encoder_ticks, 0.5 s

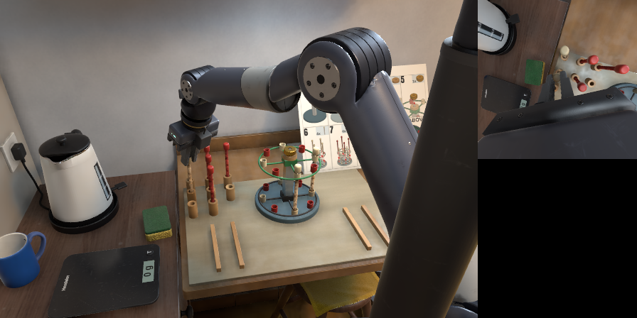R joints -50 47 56 0 57 -1, 473 499 151, 22 27 -94, 78 -63 0, 14. Torso joints 472. Base. Camera -265 261 623, 84 13 -53, 14 -99 -2
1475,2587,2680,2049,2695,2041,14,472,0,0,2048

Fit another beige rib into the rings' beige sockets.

1474,2543,2551,2033,2867,2085,0,472,0,0,2048
